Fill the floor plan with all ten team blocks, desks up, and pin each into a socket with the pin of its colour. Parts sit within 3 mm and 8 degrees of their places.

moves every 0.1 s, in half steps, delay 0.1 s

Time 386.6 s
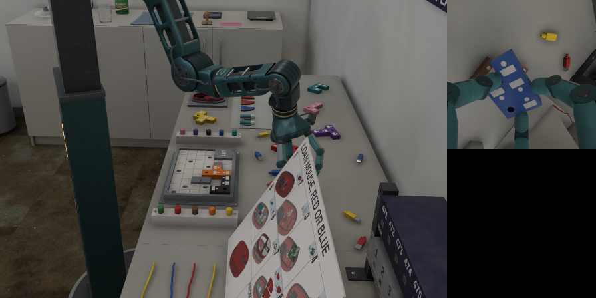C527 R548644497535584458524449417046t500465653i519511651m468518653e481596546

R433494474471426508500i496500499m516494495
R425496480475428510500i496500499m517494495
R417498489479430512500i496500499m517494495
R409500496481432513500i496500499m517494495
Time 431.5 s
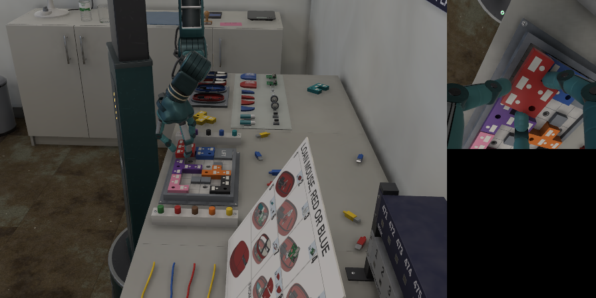C527 R472653549511599504599489496046t500478650i531518653m469518653e477603611

R499508497i485493495m515493495
R501510498i485493495m515493495
R501510498i485493495m515494495
R500508500i485493495m515494495
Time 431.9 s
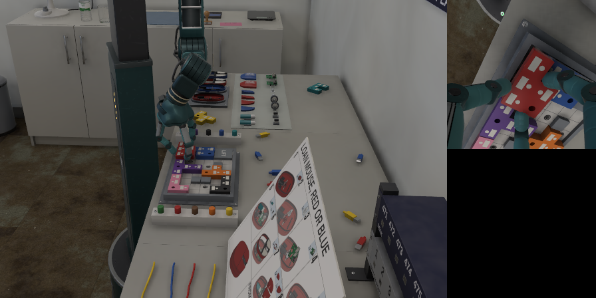C527 R472655549511599505599490495046t500478650i531518653m469518653e477603610

R499504502i485493495m515494495
Ri485493496m515494496
Ri485493496m515494496
Ri485493496m515494496
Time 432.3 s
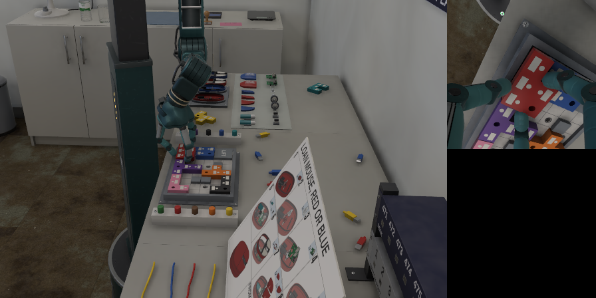C527 R472656549511599505599490496046t500478650i531518653m469518653e477603610

Rt500501500i488495497m512495497
Ri496498499m504498499
R500498500t500499500i501500500m499500500
Rt500499500i501501500
R500496500t500497500i501501500m499501500
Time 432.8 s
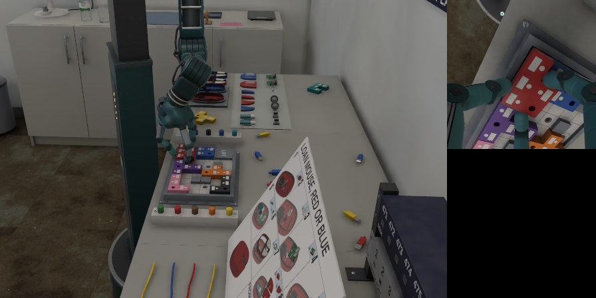C527 R472656549511599505599490495048t500477650i532519653m468518653e477603610

R500490500t500497500i502501500m498501500
R500486500t500492501i505503500m495503500
R500490500t500486501i506503499m494503499
Rt500487501i503502499m497502499
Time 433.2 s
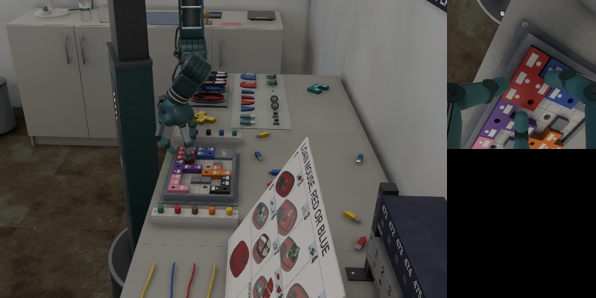C527 R472654549510599505599490496054t500473651i535520653m466520653e477603610

Rt500490501i500500499m500500499
Ri498499500
R500498500t500500501m502499500
R500492500t500499500i500500501m500500501
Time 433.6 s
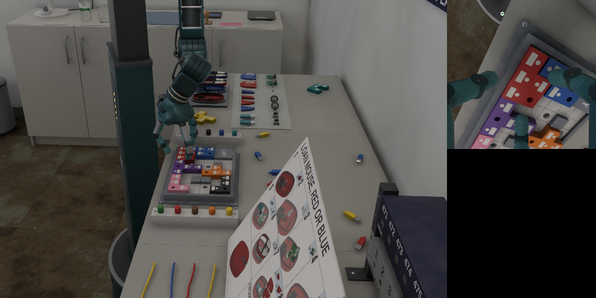C527 R472653549510599505599490496067t500460652i537522652m463521652e477603610

R503484499t500504499i496498499m505497499
R515478500500492500500t500501500i498499500m502499500
R534476501499482502500t500502500m503498499
R562482506500468504500t500505500i494497499m506497499
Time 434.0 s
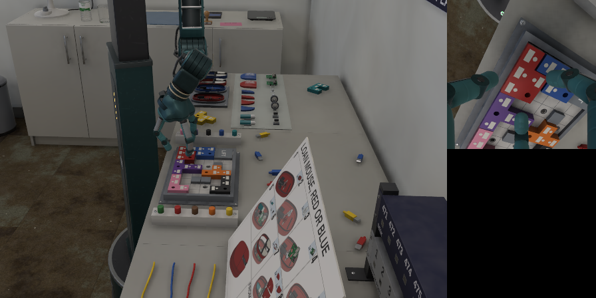C527 R473650548510599505599490498062t500462652i535520652m466519652e477603610

R587490510500456504500t500501500i499499500m501499500
R605496518500448504500t500498501m499501501
R615500526500444504500i502501501
R616502533498442504500
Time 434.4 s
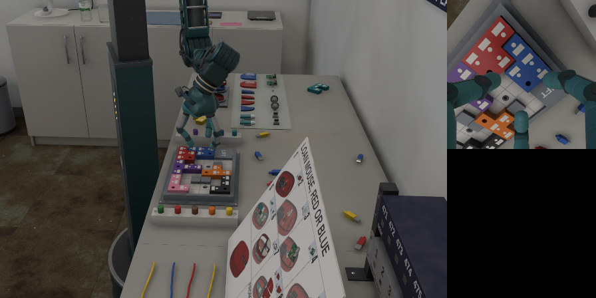C527 R490648551505600507596494528057t500463652i532519652m468518652e481603612

R616502539499444502500
R613500545498444499500
R612500549496444498500
R608502553495444496500
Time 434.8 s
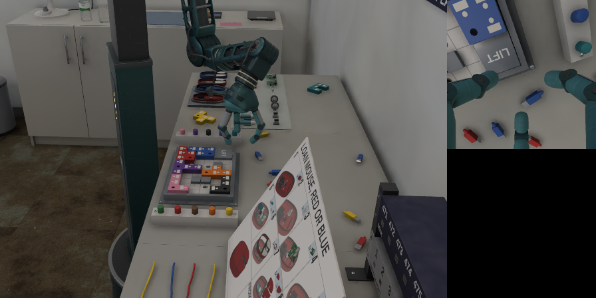C527 R515648559498600507575497566061t500461653i534519652m467519653e486603615

R605502559495444496500
R603502565497446497500
R599500569498448495500
R595500574500448496500
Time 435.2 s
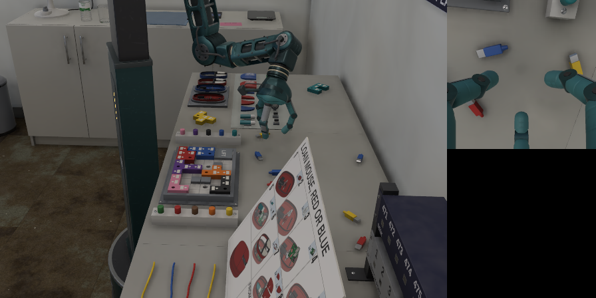C527 R538648572497600502542499591061t500461653i534519652m466519653e491603618

R591500579500448496500
R586500585501450498500
R581500592501452498500
R575500596501452498500
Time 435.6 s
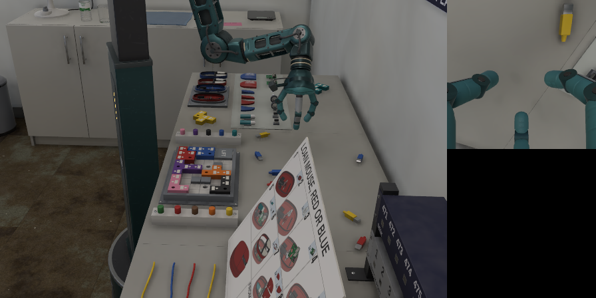C527 R558648589498600500504500600061t500461653i534519652m466519653e497602622

R568500597501454498500
R562500602501454498500
R556500606503454499500
R550500610503456499500
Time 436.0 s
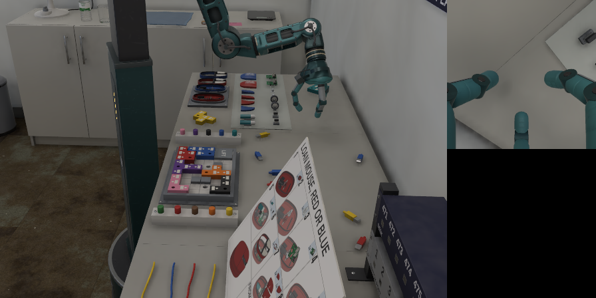C527 R574648611498600499468500595061t500461653i534519652m466519653e503600627

R545500612501456498500
R537500613501456498500
R530500614503458499500
R524500618503458499500
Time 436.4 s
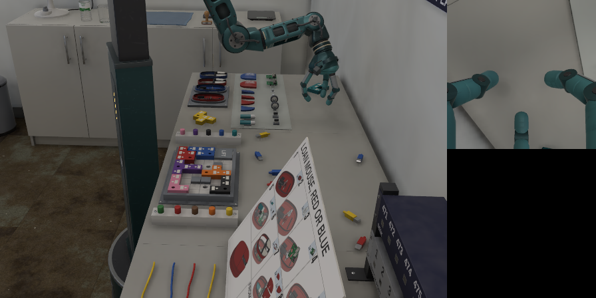C527 R583648636499600499438500579061t500461653i534519652m466519653e509597635

R520498619500458500500
R514498618500458500500
R507498620502460501500
R502498620503460499500
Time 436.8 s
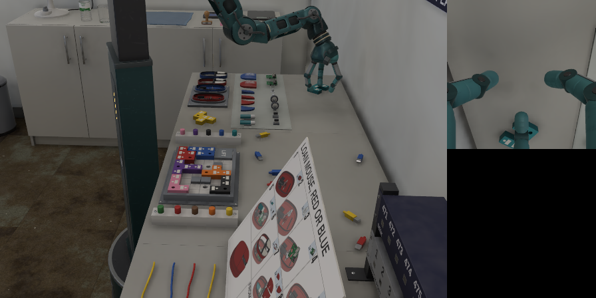C527 R588648662499600499417500555061t500461653i534519652m466519653e514593645

R500496615503462499500
R495502600503468499500
R495508580503474499500
R496520550503482499500
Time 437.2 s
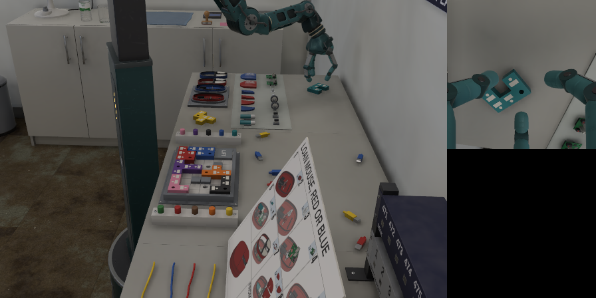C527 R588648686499600499405499530061t500461653i534519652m466519653e517588655

R498528525501490498500
R499532508
R499530502
R500522500
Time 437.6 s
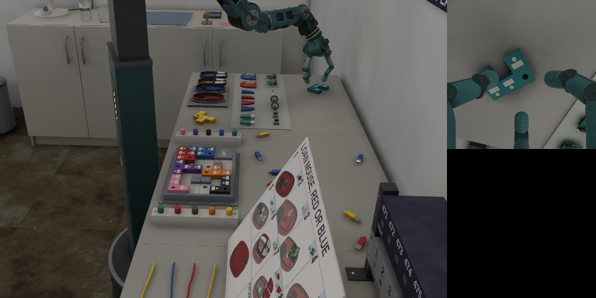C527 R587654694500600499402500521061t500461653i534519652m466519653e518586659

R500514500
hold
R500502500
hold
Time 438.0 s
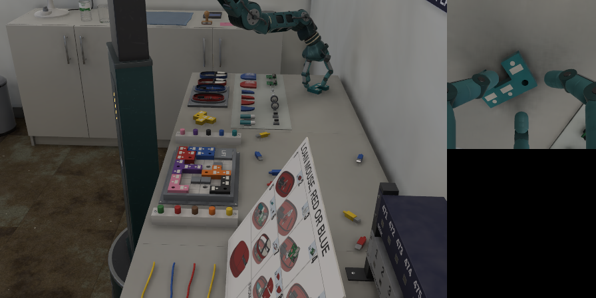C527 R587657694500600499402500521061t500461653i534519652m466519653e518586659

hold
R503514499t500504500i498499500m503498500
R503526497t500510500i493496500m508496500
R503522497t500513500i490494500m511494500
R503512499t500513500i490494500m511494500
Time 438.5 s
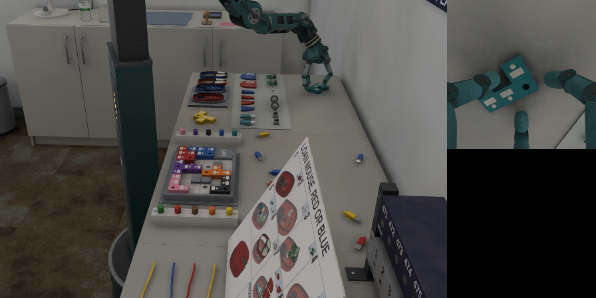C527 R587660694500600500402500521056t500465653i532518653m469518653e519585660

Rt500512500i489494500m511494500
Rt500506500i491495500m505497500
Rt500501499i500500499m505497499
Rt500505498i496497498m504498498
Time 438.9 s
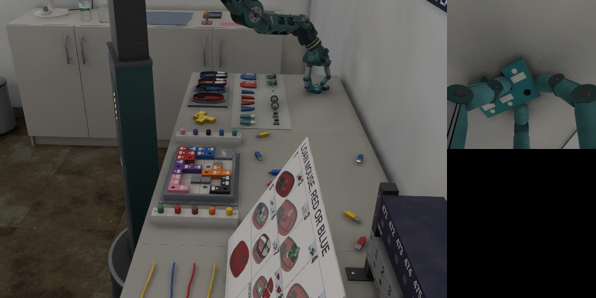C527 R588662694500600500402500521032t500477654i523513654m480512653e520584660

Rt500509496i492495496m507496496
Rt500511496i489494496m508495496
Ri490494495
Rt500508497i492495497m506496498
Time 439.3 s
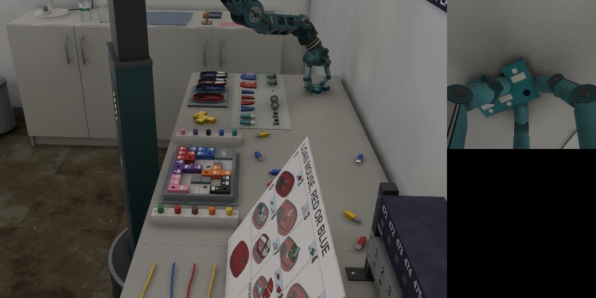C527 R588662694500600500402500521029t500478653i522513653m482511652e520584660

hold
Ri493495497
Ri493495497m506496497
hold
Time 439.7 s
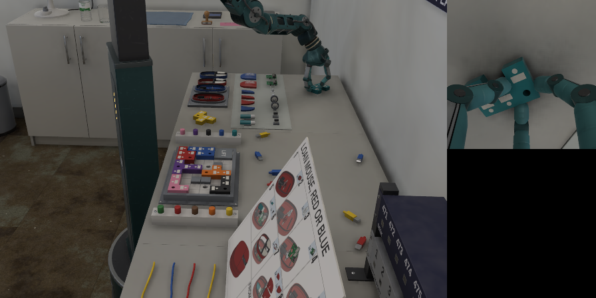C527 R587662694500600500402500521029t500478653i522513653m481511652e520584660

hold
R500492500i493494497
R500482500i493494497
R500470500i493494497m505496498
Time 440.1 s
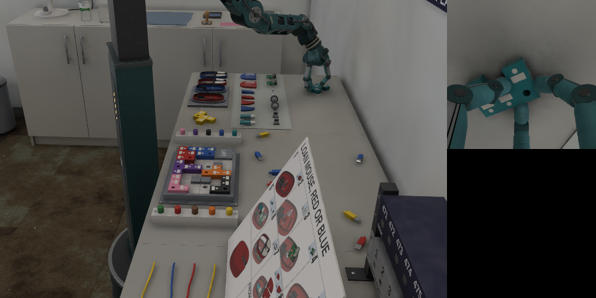C527 R588661694500600500402500521029t500478653i522513653m482511652e520584660

R500456500502500501500i493494497
R498448504504504500500i493494497
R496450509508510501500i493494497
R493462523523524503500i492494496m506496497
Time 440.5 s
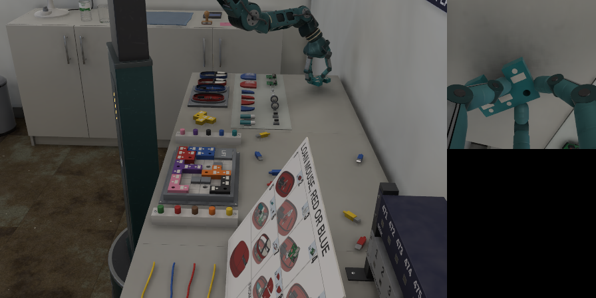C527 R588652694500600501403500523029t500478653i522513653m481511652e517586658

R489474537535540504500t500509496i491493496m507495496
R486484548547556507500t500510496i490492495m508494496
R485490557556568510500t500511496i490492495m508494496
R483494556559574514500t500508497i493494497m505496498
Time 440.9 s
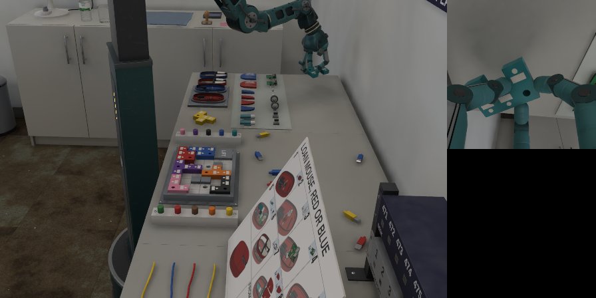C527 R585646702501597526413488548029t500478653i522512652m482511652e516588657

R483492551558576518500i494494497m505496498
R483492545554576520500i494494497m505496498
R486490540551578523500i493493497m505496498
R484488532549580527500i493493497m505496498
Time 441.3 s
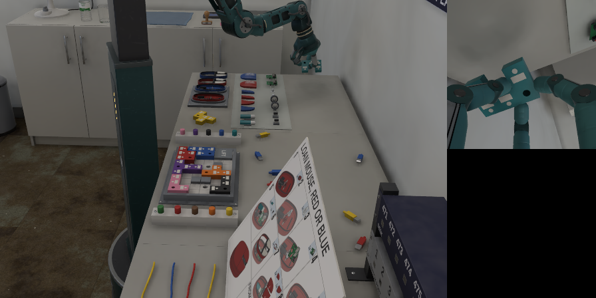C527 R582644715516578560453453575029t500478653i522513652m481511652e511591654

R485486526547580528500t500509496i492493496m506495497
R486486518543580531500t500508497i493493497m505496498
R485486509540580534500t500509496i492492496m506495497
R482488501537580537500t500510496i491492496m507494496
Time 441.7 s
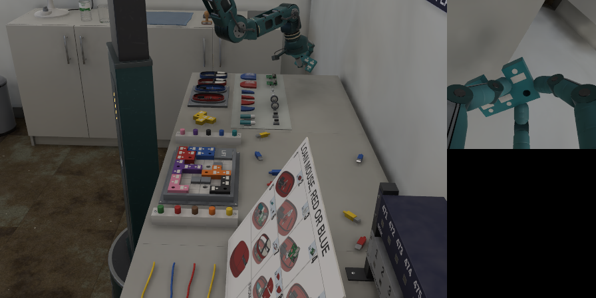C527 R579641721541561567511423563029t500478653i522512652m481511652e506595652

R478490495533580540500t500511496i490491495m508494496
R470494490532580544500i490491495m508494496
R461500484526580548500i490491495m508494496
R453502478522580552500i490491495m508494496
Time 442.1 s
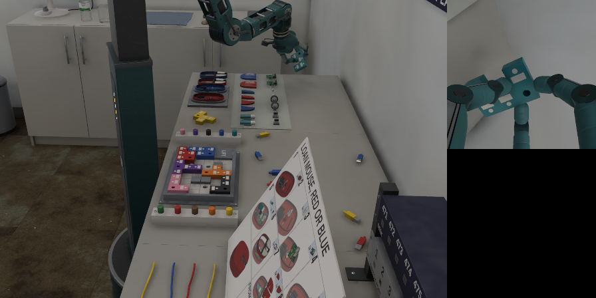C527 R574638720560561551561423520029t500478653i521512652m482511652e501597650

R444504472516578554500i491491495m508494496
R432504470511576557500i491491495m508494496
R422502470508576558500i491491495m508494496
R412496468504574562500i491491495m507494496
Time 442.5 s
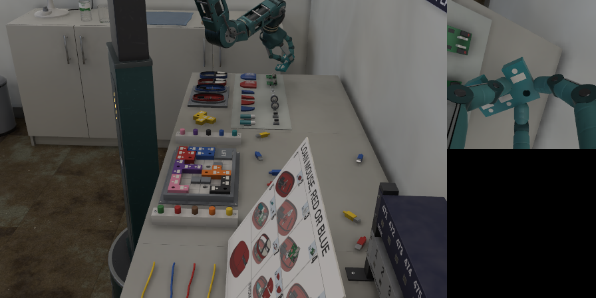C527 R562639714554580525583455467029t500478653i521512652m482511652e498598649

R405490469500572563500i491491495m507494496
R404484471494566560500i491491495m507494496
R411482474492556555500i491491495m507494496
R434484481494540541500i491491496m507494497
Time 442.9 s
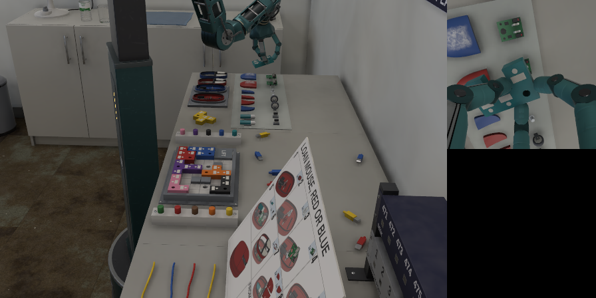C527 R540638706520598504566490425029t500478653i521512652m482511652e496600647

R459490489496524526500t500511495i491491495m507494497
R481496494496512514500i491491495m507494497
R494498498t500509496i492492496m505495498
Rt500508497i494493497m503496499
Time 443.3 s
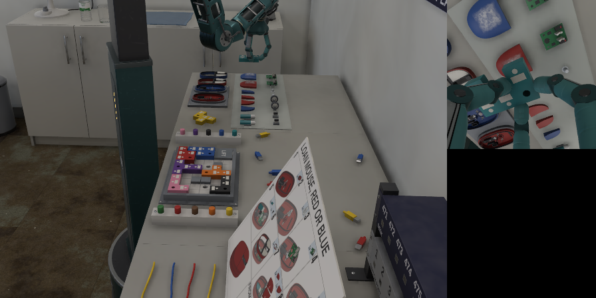C527 R530636703498600499550499413029t500478653i521512652m481511652e495600646

Ri494493497m503496498
Ri494493497m504496498
Ri494493497m504496498 B495500497
Ri494493497m504496498 B486500492
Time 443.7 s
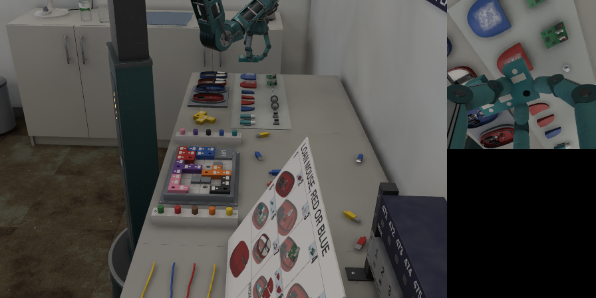C527 R529636703498600498550499413029t500478653i522512652m481511652e495600646

Ri494493497m503496498 B476500485
Rt500509496i494493497m503496498 B466501479
Ri494493497m503496498 B457501474
Ri494493497m503496498 B450501471
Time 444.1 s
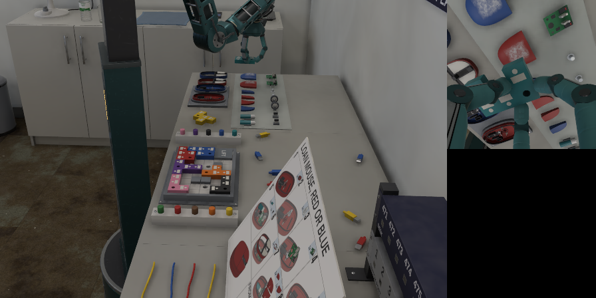C527 R524636698498600498546499411029t500478653i522512652m481511652e487600641

Rt500508497i494493497m504496499 B444502467
R500500500i494493497m503496499 B439502463
Ri494493497m503496499 B435502462
Ri494493497m504496498 B433502461
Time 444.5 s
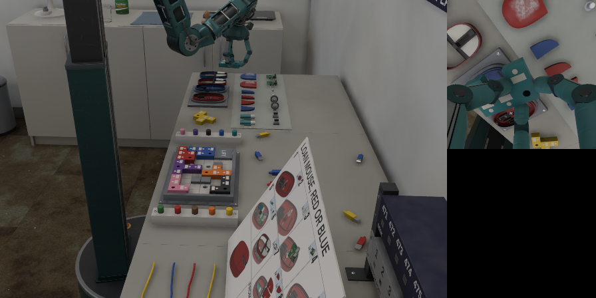C527 R508636684498600499537499407029t500478653i522512652m481511652e465600632

Rt500509496i494493497m504496498 B432503459
Ri494493497m504496498 B433503459
Ri494493497m503496498 B436503462
Rt500508497i494493497m503496498 B439502466
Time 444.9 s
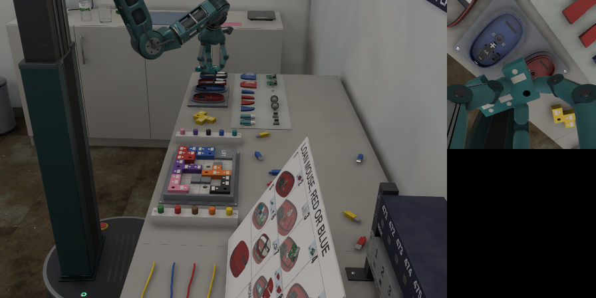C527 R487635669498600499525499403029t500478653i522512652m481511652e438600623

Ri494493497m503496498 B445502469
Ri494493497m503496498 B451502471
Ri494493497m503496498 B458501475
Rt500509496i494493497m503496498 B467501482
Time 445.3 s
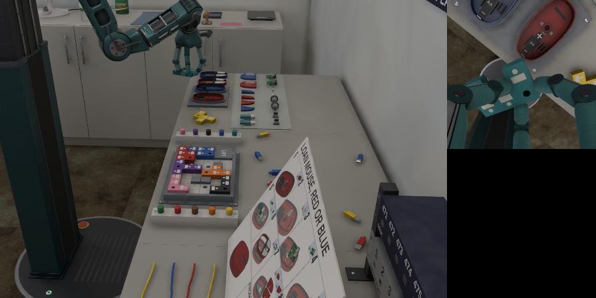C527 R467635660498600499515499401029t500478653i522512652m481511652e414600619

Ri494493497m503496498 B476501486
Ri494493497m503496498 B486501492
Rt500508497i494493497m503496499 B495500497
Ri494493497m503496499 B502500494
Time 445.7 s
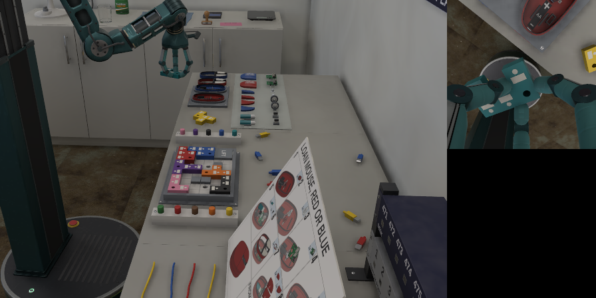C527 R458635657498600499511499401029t500478652i522512652m481511652e403600618

Ri494493497m503496499 B504500485
R502500500i494493497m503496498 B506500475
Rt500509496i494493497m503496498 B508500466
Ri494493497m503496498 B510500459
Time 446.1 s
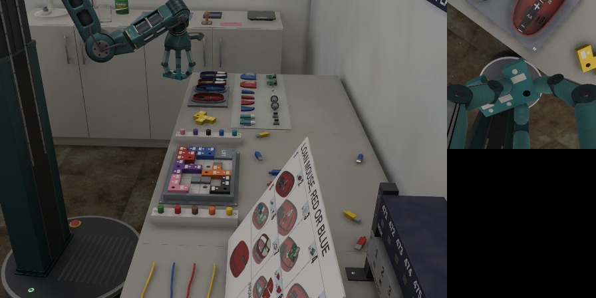C527 R462636653498600499507499400029t500478653i522512652m481511652e405600616

R502500498i494493497m503496498 B512500452
Rt500508497i494493497m503496499 B514500445
Ri494493497m503496499 B515500438
R500500498i494493497m503496499 B517499432
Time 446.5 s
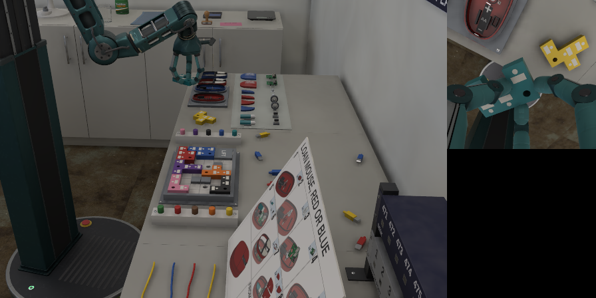C527 R471636637498600499493499400029t500478652i522512652m481511652e411600609

Ri494493497m503496498 B518499427
Rt500509496i494493497m503496498 B519499423
Ri494493497m503496498 B520499420
Ri494493497m503496498 B521499417
